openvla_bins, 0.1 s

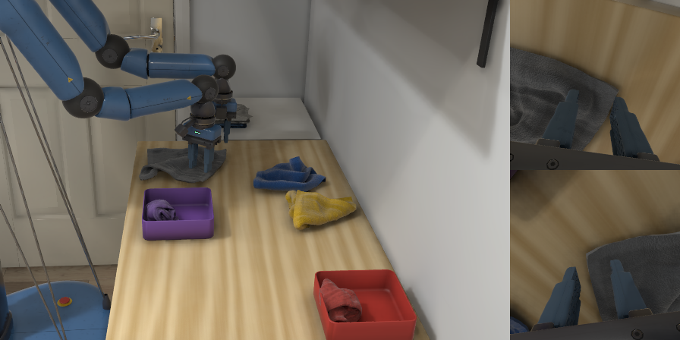R -152 -14 1773, -8 89 45, -91 -25 34, 36. L -114 -100 1958, -9 90 43, 99 3 16, 38. Base. Camera 1590, 3 -90 -43

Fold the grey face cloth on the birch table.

129 129 129 128 126 128 99 132 130 129 127 135 132 103 128 128 128
